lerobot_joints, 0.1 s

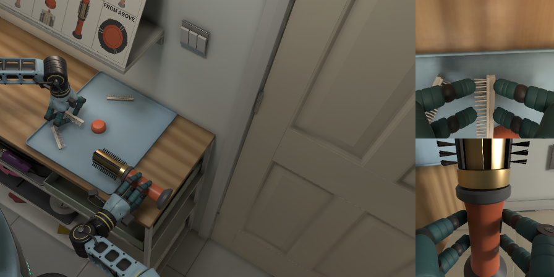R joints 79 16 -115 119 -20 -86 113, 469 75 89, 92 38 -9, 11 -4 99, 34, tips 18 -25 130, 19 25 130, -19 24 130, -19 -24 130. L joints 69 93 -75 112 -93 81 45, 392 441 20, 4 0 -100, 90 43 4, 17, tips 19 16 109, 19 -17 108, -19 -16 108, -19 17 108. Torso joints 589. Base. Camera 178 -460 1213, 40 42 -81, 84 -53 13
{"right_j1.pos": 79.5, "right_j2.pos": 16.2, "right_j3.pos": -115.0, "right_j4.pos": 119.3, "right_j5.pos": -19.9, "right_j6.pos": -85.5, "right_j7.pos": 112.8, "right_grip.pos": 30, "right_thumb_x.pos": 17.9, "right_thumb_y.pos": -25.1, "right_thumb_z.pos": 129.8, "right_index_x.pos": 18.6, "right_index_y.pos": 25.0, "right_index_z.pos": 130.4, "right_middle_x.pos": -18.6, "right_middle_y.pos": 24.4, "right_middle_z.pos": 130.2, "right_ring_x.pos": -18.6, "right_ring_y.pos": -24.3, "right_ring_z.pos": 130.5, "left_j1.pos": 68.5, "left_j2.pos": 92.5, "left_j3.pos": -75.5, "left_j4.pos": 111.6, "left_j5.pos": -92.8, "left_j6.pos": 81.1, "left_j7.pos": 45.1, "left_grip.pos": 15, "left_thumb_x.pos": 18.5, "left_thumb_y.pos": 16.2, "left_thumb_z.pos": 108.5, "left_index_x.pos": 18.6, "left_index_y.pos": -16.8, "left_index_z.pos": 108.3, "left_middle_x.pos": -18.6, "left_middle_y.pos": -16.5, "left_middle_z.pos": 108.2, "left_ring_x.pos": -18.6, "left_ring_y.pos": 16.9, "left_ring_z.pos": 108.3, "t1.pos": 588.9, "forward.pos": 0.0, "left.pos": 0.0, "turn_left.pos": 0.0}

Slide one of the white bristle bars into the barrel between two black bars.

{"right_j1.pos": 81.4, "right_j2.pos": 16.9, "right_j3.pos": -105.6, "right_j4.pos": 121.0, "right_j5.pos": 0.6, "right_j6.pos": -84.0, "right_j7.pos": 107.8, "right_grip.pos": 17, "right_thumb_x.pos": 18.0, "right_thumb_y.pos": 6.0, "right_thumb_z.pos": 114.8, "right_index_x.pos": 19.6, "right_index_y.pos": -21.0, "right_index_z.pos": 101.4, "right_middle_x.pos": -17.6, "right_middle_y.pos": -20.6, "right_middle_z.pos": 101.3, "right_ring_x.pos": -17.6, "right_ring_y.pos": 20.7, "right_ring_z.pos": 101.5, "left_j1.pos": 70.4, "left_j2.pos": 92.3, "left_j3.pos": -73.3, "left_j4.pos": 116.1, "left_j5.pos": -94.9, "left_j6.pos": 78.5, "left_j7.pos": 43.6, "left_grip.pos": 2, "left_thumb_x.pos": 18.5, "left_thumb_y.pos": 13.4, "left_thumb_z.pos": 107.3, "left_index_x.pos": 18.6, "left_index_y.pos": -12.8, "left_index_z.pos": 106.1, "left_middle_x.pos": -18.6, "left_middle_y.pos": -13.3, "left_middle_z.pos": 106.3, "left_ring_x.pos": -18.6, "left_ring_y.pos": 13.7, "left_ring_z.pos": 106.4, "t1.pos": 589.8, "forward.pos": 0.0, "left.pos": -0.1, "turn_left.pos": 0.0}
